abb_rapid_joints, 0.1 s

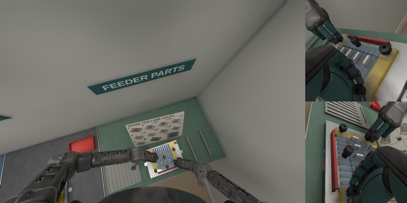R joints -38 47 -36 101 66 -19 -77, 71 -200 60, -1 0 -100, 23 97 0, 16, tips 14 31 124, 23 62 125, 6 63 125, -10 43 56. L joints 16 33 -94 95 36 -28 -32, 110 6 60, 1 0 -100, 22 98 1, 16, tips 15 -30 124, 24 -61 125, 6 -61 125, -10 -42 56. Torso joints 734. Base. Head 0 69. Camera 216 0 992, 36 0 -93, 0 -100 0
T_ROB_R: MoveAbsJ [-38.0,47.1,-35.9,101.4,65.6,-19.2,-77.0], vmax, fine, tool0;
T_ROB_R: g_MoveTo 16.2;
T_ROB_R: Set_thumb [14.2,31.3,124.0];
T_ROB_R: Set_index [23.1,62.4,124.5];
T_ROB_R: Set_middle [6.1,62.6,124.5];
T_ROB_R: Set_ring [-9.9,42.8,55.8];
T_ROB_L: MoveAbsJ [16.0,32.9,-94.3,94.6,35.8,-27.6,-31.7], vmax, fine, tool0;
T_ROB_L: g_MoveTo 15.8;
T_ROB_L: Set_thumb [15.4,-30.4,124.1];
T_ROB_L: Set_index [24.2,-60.8,124.8];
T_ROB_L: Set_middle [5.9,-61.5,124.6];
T_ROB_L: Set_ring [-10.3,-42.3,56.1];
Set_torso [733.6];
Set_base [0.0,0.0,0.0];
Set_head [0.0,68.8];

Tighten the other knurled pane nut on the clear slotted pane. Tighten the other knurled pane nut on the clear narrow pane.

T_ROB_R: MoveAbsJ [-49.3,36.5,-23.8,101.8,56.5,-12.3,-65.0], vmax, fine, tool0;
T_ROB_R: g_MoveTo 1.6;
T_ROB_R: Set_thumb [16.9,46.7,119.5];
T_ROB_R: Set_index [22.0,55.3,122.4];
T_ROB_R: Set_middle [5.9,56.4,122.2];
T_ROB_R: Set_ring [-9.9,42.9,55.6];
T_ROB_L: MoveAbsJ [29.2,27.3,-106.3,90.7,60.3,-32.2,-57.7], vmax, fine, tool0;
T_ROB_L: g_MoveTo 1.0;
T_ROB_L: Set_thumb [15.6,-45.1,119.9];
T_ROB_L: Set_index [22.6,-53.9,122.7];
T_ROB_L: Set_middle [5.9,-55.6,122.4];
T_ROB_L: Set_ring [-10.3,-41.5,56.8];
Set_base [0.1,-0.1,0.0];
Set_head [0.1,68.6];
